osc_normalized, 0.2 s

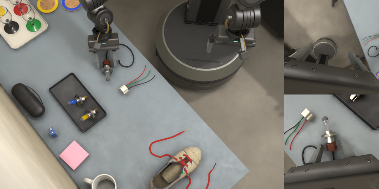R 517 -455 19, 47 10 -88, 21 -98 0, 54. L 526 -37 227, 0 0 -100, 0 -100 0, 110. Camera 1116 -280 1327, -35 -2 -94, -9 100 1

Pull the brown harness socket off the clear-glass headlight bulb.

[0.000, 0.000, 0.000, 0.000, 0.000, 0.000, 0.71, 0.000, 0.000, 0.000, 0.000, 0.000, 0.000, -1.00]
